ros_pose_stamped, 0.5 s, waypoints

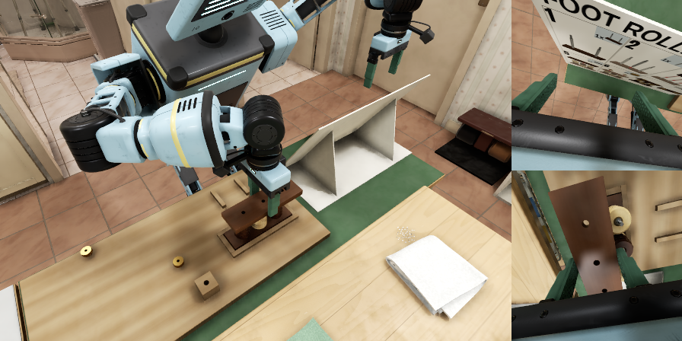R 569 -177 178, 0 0 -100, -100 7 0, 56. L 483 343 252, 0 0 -100, 0 -100 0, 110. Base. Camera 900 -457 702, -56 44 -71, 64 77 -2
right_pose: {position: {x: 0.5689, y: -0.1771, z: 0.1783}, orientation: {x: 0.680, y: -0.733, z: 0.001, w: 0.002}}
right_gripper: {position: 0.0555}
left_pose: {position: {x: 0.4832, y: 0.3428, z: 0.2516}, orientation: {x: 1.000, y: 0.000, z: 0.000, w: 0.000}}
left_gripper: {position: 0.1100}
base: {forward: 0.0000, left: 0.0000, turn_left: 0.000}

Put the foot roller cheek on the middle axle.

right_pose: {position: {x: 0.5276, y: -0.1577, z: 0.1692}, orientation: {x: 0.680, y: -0.733, z: 0.000, w: 0.002}}
right_gripper: {position: 0.0457}
left_pose: {position: {x: 0.4827, y: 0.3428, z: 0.2520}, orientation: {x: 1.000, y: 0.000, z: 0.000, w: 0.000}}
base: {forward: -0.0002, left: -0.0002, turn_left: 0.000}
